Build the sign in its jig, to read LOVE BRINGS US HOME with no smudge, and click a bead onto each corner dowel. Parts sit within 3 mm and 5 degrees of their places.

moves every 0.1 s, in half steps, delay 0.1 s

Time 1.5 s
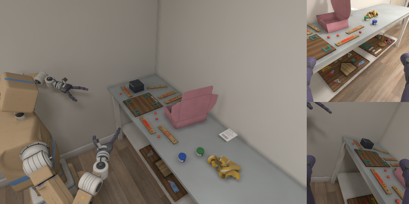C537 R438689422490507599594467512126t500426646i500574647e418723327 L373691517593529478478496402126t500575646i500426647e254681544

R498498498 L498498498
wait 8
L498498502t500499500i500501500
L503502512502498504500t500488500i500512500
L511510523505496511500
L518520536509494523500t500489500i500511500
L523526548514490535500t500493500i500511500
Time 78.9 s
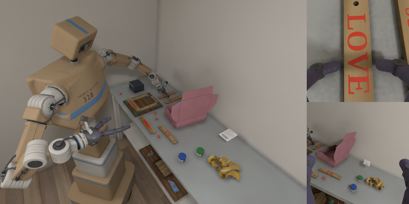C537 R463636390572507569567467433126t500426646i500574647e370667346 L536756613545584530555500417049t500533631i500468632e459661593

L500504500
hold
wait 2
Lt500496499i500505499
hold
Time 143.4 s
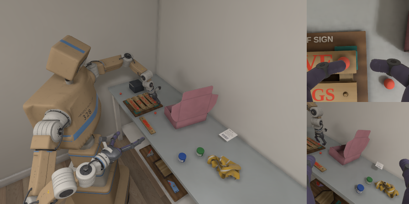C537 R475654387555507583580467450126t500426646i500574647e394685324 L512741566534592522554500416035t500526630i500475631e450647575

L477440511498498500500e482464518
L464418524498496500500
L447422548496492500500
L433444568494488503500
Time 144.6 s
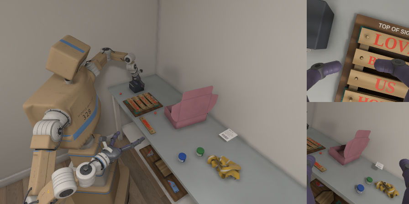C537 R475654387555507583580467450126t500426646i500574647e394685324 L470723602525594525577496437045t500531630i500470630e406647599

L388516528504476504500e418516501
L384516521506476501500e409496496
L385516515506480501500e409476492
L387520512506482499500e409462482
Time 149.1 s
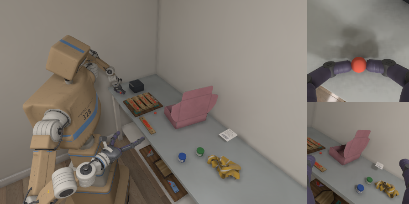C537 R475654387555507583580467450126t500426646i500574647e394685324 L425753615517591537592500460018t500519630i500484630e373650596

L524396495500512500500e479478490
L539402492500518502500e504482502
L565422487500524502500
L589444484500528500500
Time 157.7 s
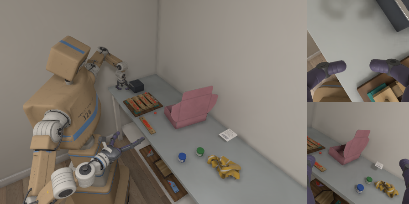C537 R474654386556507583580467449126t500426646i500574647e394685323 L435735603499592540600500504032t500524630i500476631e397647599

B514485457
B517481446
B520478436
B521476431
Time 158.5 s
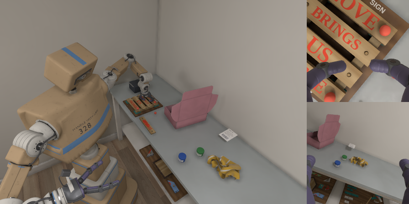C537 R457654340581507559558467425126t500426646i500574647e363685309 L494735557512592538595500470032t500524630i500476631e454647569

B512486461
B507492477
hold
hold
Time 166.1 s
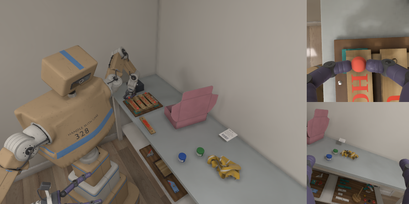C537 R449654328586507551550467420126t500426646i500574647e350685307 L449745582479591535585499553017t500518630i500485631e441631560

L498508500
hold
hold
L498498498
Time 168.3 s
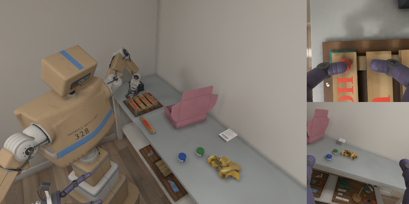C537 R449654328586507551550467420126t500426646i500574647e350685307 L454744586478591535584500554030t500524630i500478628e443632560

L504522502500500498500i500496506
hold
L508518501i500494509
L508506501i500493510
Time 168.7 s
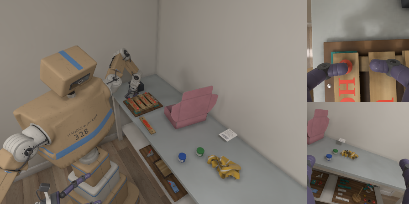C537 R449654328586507551550467420126t500426646i500574647e350685307 L453745586477591534584501554029t500524630i500479624e445633560

L508490501i500492511
L504480502i500493510
L500476500i500494507
L498482500i500497503
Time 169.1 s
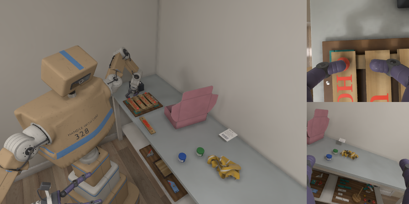C537 R450654328586507550550467420126t500426646i500574647e350685307 L454743586478591534585500553034t500524630i500474634e443631560

Li500503496
Li500505495
Li500504495
L498496500t500503500i500499497
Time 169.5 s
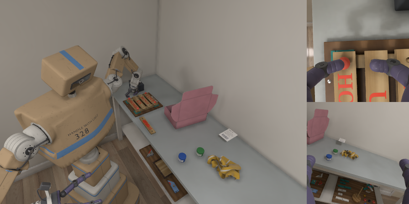C537 R449654328586507550550467420126t500426646i500574647e350685307 L454741586479591535584500554034t500524630i500474633e442630559

L500482498t500510504i500485509
L500462496t500514511i500484513e479480494
L501430490500500498500t500516514i500485513e462462488
L502400482499500494500
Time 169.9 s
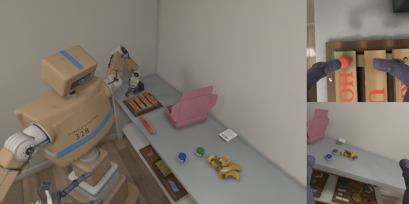C537 R450654328586507550550467420126t500426646i500574647e350685307 L455737586479591535584500554052t500533634i500464639e440627559

L495396470
L488406461500500502500
L488432465
L491460475498500504500
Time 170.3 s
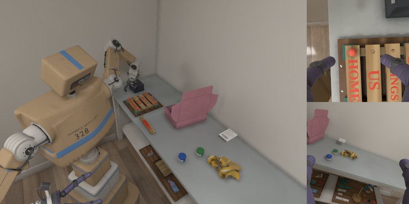C537 R449654328586507550550467420126t500426646i500574647e350685307 L454716580481592535585498553069t500543645i500457645e431613552

L494480487
L498492496
hold
hold
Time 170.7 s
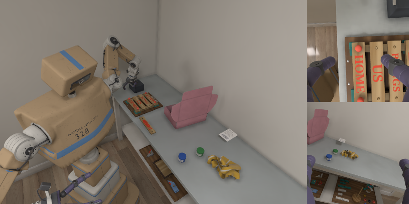C537 R449654328586507550550467420126t500426646i500574647e350685307 L453711576479591535585499553070t500543645i500457645e430609550

hold
hold
hold
L498500502
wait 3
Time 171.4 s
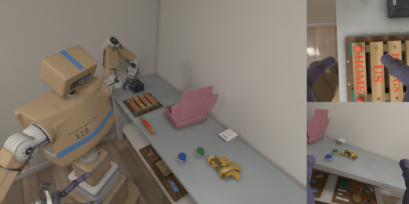C537 R449654328586507551550467420126t500426646i500574647e350685307 L453711576479591534585500553070t500543645i500457645e430609550

hold
hold
hold
hold
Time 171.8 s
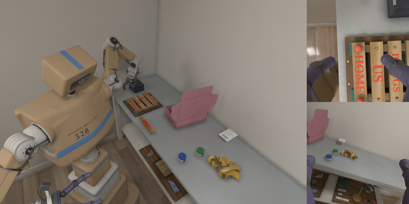C537 R449654328586507551550467420126t500426646i500574647e350685307 L453711576479591534585500553070t500543645i500457645e430609550

hold
hold
hold
hold
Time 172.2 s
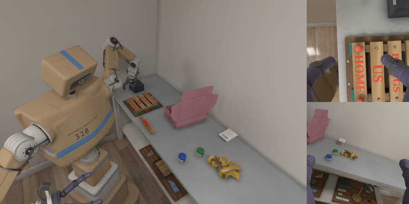C537 R449654328586507551550467420126t500426646i500574647e350685307 L453711576479591534585500553070t500543645i500457645e430609550

done
